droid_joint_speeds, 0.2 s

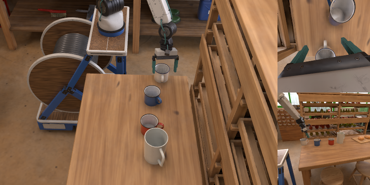R joints 48 21 121 -29 27 55, 557 -468 883, -1 -32 -95, -98 -19 7, 110. Camera 394 -1707 2012, 2 69 -73, 100 1 3

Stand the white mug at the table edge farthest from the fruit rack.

[0.03, 0.11, -0.05, 0.14, -0.04, 0.41, 0.00]
